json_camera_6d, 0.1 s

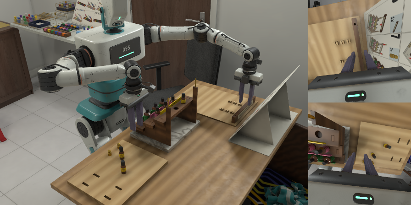R -75 96 1369, 4 86 51, -60 42 -68, 34. L 470 -6 1665, 3 86 51, 79 29 -54, 36. Base. Camera 922, -3 -86 -51
{"right": {"position": [-0.075, 0.096, 1.369], "rotation": [0.799, 0.278, -0.533, -0.600, 0.425, -0.678], "gripper": 0.034}, "left": {"position": [0.470, -0.006, 1.665], "rotation": [0.610, -0.420, 0.672, 0.792, 0.290, -0.538], "gripper": 0.036}, "base": [0.000, 0.000, 0.000]}

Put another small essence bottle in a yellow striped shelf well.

{"right": {"position": [-0.108, 0.129, 1.353], "rotation": [0.799, 0.281, -0.532, -0.601, 0.420, -0.680], "gripper": 0.034}, "left": {"position": [0.470, -0.006, 1.665], "rotation": [0.610, -0.420, 0.672, 0.792, 0.290, -0.538], "gripper": 0.036}, "base": [0.000, 0.000, 0.000]}
